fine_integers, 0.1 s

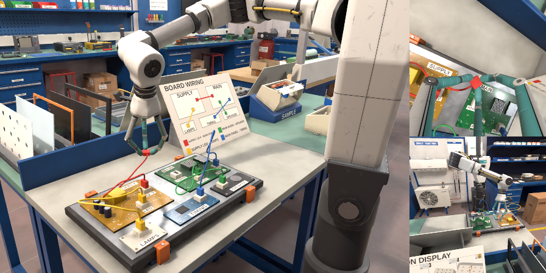R 566 -143 981, 21 -24 -95, -36 -92 15, 19, tips 0 -18 199, 11 6 197, -15 9 199. Base. Camera 36 580 1377, 39 -84 -37, -90 -43 2
56601,-14281,98062,28725,-5039,3688,1910,0,-1777,19890,1095,610,19719,-1477,946,19913,0,0,0

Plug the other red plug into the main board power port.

52213,-17742,96607,28762,-7326,2406,410,0,-1436,19821,1094,638,19759,-1136,494,19790,3,7,0
